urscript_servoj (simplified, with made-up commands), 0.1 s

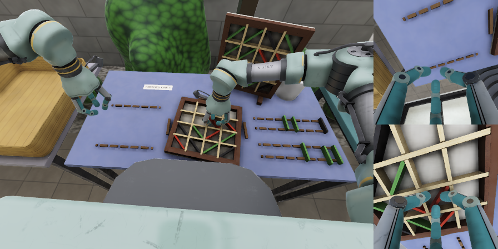R joints 88 22 -111 98 -117 80 -73, 478 -82 39, -1 1 -100, 59 -81 -2, 22, tips 0 -20 146, 16 9 146, -16 10 146. L joints 99 65 -99 119 -121 106 -58, 413 328 176, 0 0 -100, 21 -98 0, 21, tips 0 18 147, 17 -9 147, -16 -9 147. Torso joints 377. Base. Camera 94 6 598, 54 4 -84, 7 -100 0
right: servoj([1.5410, 0.3911, -1.9390, 1.7058, -2.0429, 1.4043, -1.2692])
right: rq_move(215)
right: set_thumb([0.000, -0.020, 0.146])
right: set_index([0.016, 0.009, 0.146])
right: set_middle([-0.016, 0.010, 0.146])
left: servoj([1.7192, 1.1267, -1.7199, 2.0709, -2.1049, 1.8470, -1.0067])
left: rq_move(217)
left: set_thumb([0.000, 0.018, 0.147])
left: set_index([0.017, -0.009, 0.147])
left: set_middle([-0.016, -0.009, 0.147])
set_torso([0.377])
set_base([0.000, 0.000, 0.0000])

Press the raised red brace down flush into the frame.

right: servoj([1.5425, 0.3953, -1.9373, 1.7113, -2.0359, 1.4048, -1.2709])
right: rq_move(206)
right: set_thumb([0.000, -0.020, 0.147])
right: set_index([0.020, 0.013, 0.149])
right: set_middle([-0.019, 0.010, 0.149])
left: servoj([1.7199, 1.1258, -1.7199, 2.0690, -2.1043, 1.8478, -1.0079])
left: rq_move(218)
left: set_index([0.016, -0.009, 0.147])
